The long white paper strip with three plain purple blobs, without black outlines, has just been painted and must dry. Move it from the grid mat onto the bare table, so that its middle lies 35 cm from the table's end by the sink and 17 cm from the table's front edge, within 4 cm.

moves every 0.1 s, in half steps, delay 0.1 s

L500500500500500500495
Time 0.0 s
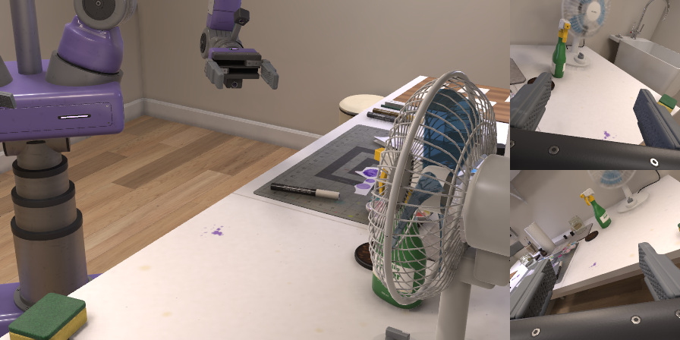C523 R395605542594507467467537413094e322529563 L499601582526507404404491473094e486522645

L518508499504504500500
L543520499508510498490
L569532500512518498500
L584542503519522496496
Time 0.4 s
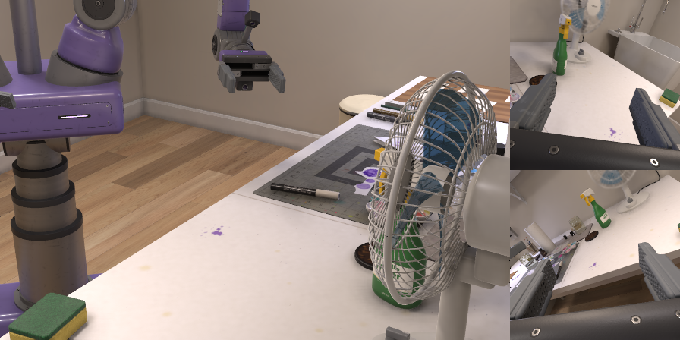C523 R395605542594507467467537413094e322529563 L507605582519512402402494480084e487523645

L587548503523524496500
L584550505528524496495
L577552509530524497500
L570550511530522497495
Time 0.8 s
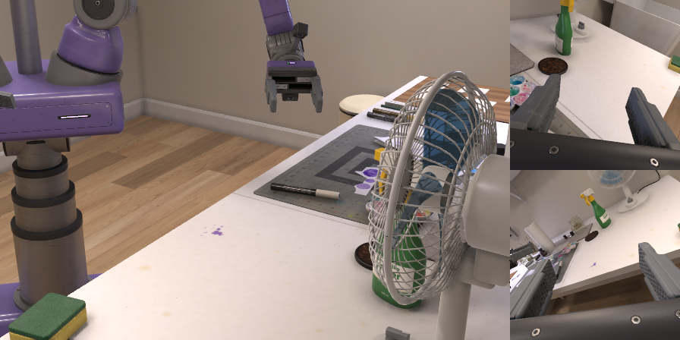C523 R395605542594507467467537413094e322529563 L525615583501531405400498499075e492530643

L563550510529522495500
L560548512531520494495
L555544512534518495500
L551536513533518493495
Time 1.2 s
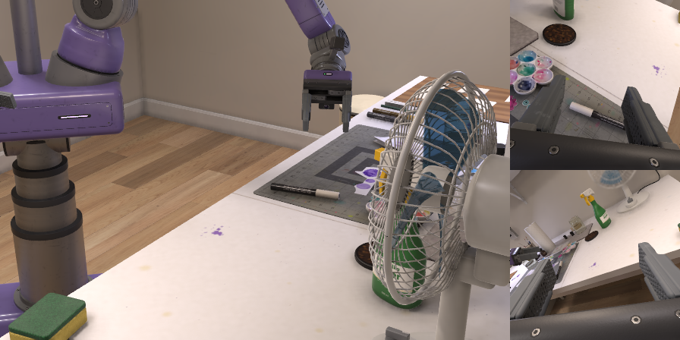C523 R395605542594507467467537413094e322529563 L538626586487552416401500515065e497539638

L549534514533518493500
L546534513533516493496
L544532512534516490500
L542532513534514490495
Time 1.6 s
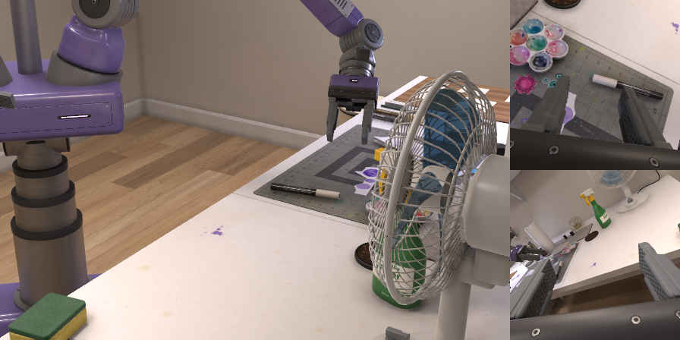C523 R395605542594507467467537413094e322529563 L549633589481572433404500528056e499547631

L540532510533514488500
L536530507531512489495
L531526506528510489500
L525522504524508489500
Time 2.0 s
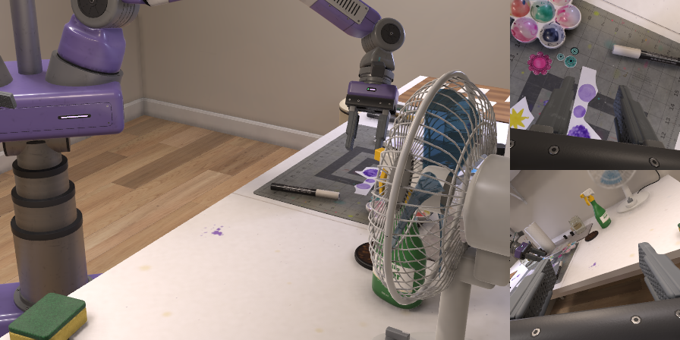C523 R395605542594507467467537413094e322529563 L556640590481587454407500537046e501556625

L517514502514506492500
hold
L500500500502500499500
hold
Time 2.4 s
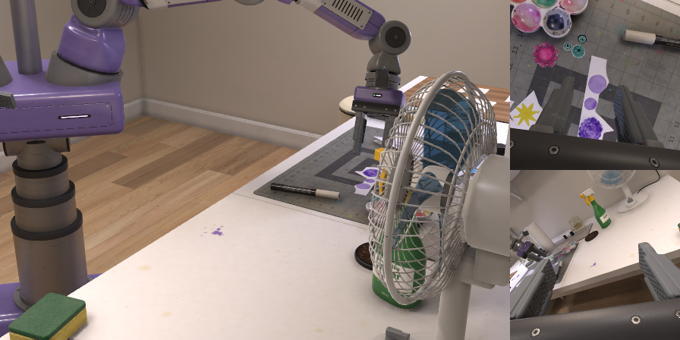C523 R395605542594507467467537413094e322529563 L559642591483590460408500539046e501558623

L500500500500500500488
L501524502
L501558506500502500500
L499568507
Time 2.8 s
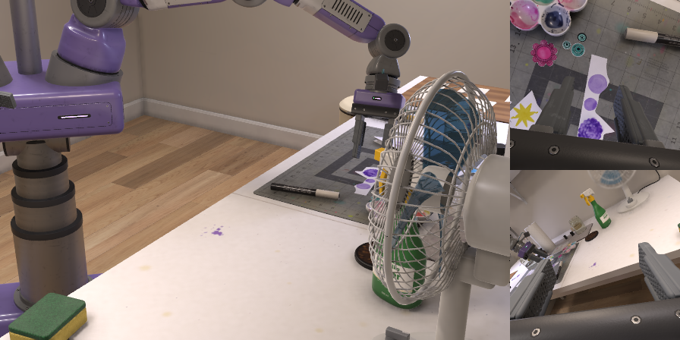C523 R395605542594507467467537413094e322529563 L558647591483590460408500540046e501562623

L500550504
L500528500
L500516500
L500510500
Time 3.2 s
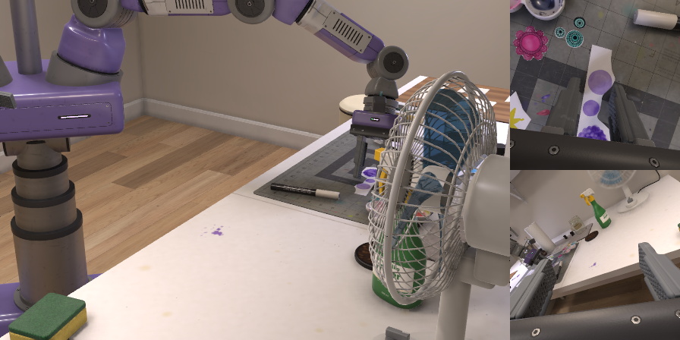C523 R395605542594507467467537413094e322529563 L558655592483590460408500540034e502568623

L500508500
L500506500
hold
hold
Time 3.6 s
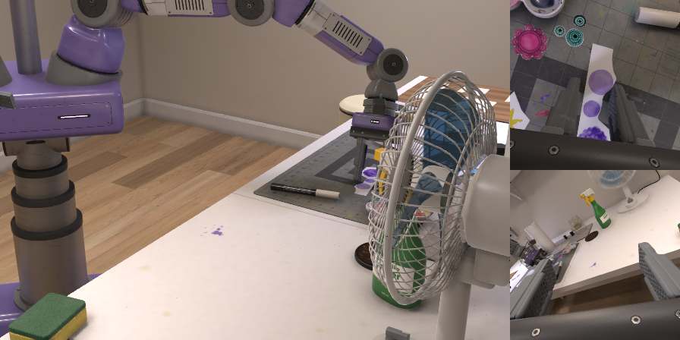C523 R395605542594507467467537413094e322529563 L558655592483590460408500540034e502569623

L500504500
L500502500500500500497
L500500500500500500496
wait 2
L500500500500500500497
hold
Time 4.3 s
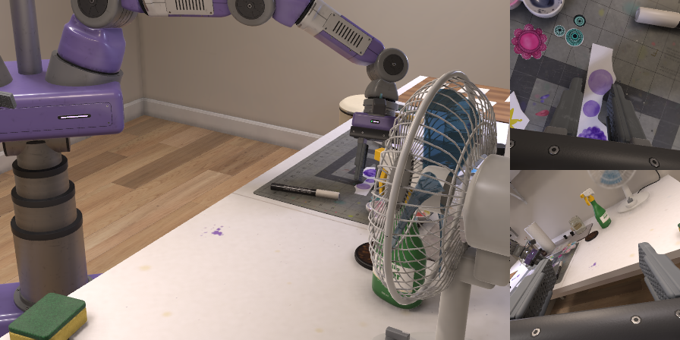C523 R395605542594507467467537413094e322529563 L558655592483590460408500540027e502569623

L500500500500500500497
hold
L500500500500500500497
hold
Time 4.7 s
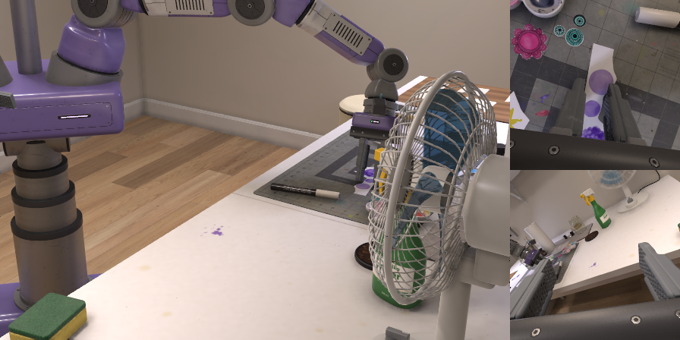C523 R395605542594507467467537413094e322529563 L558655592483590460408500540023e502569623

L500498500
L500482500
L499460498
L494438490
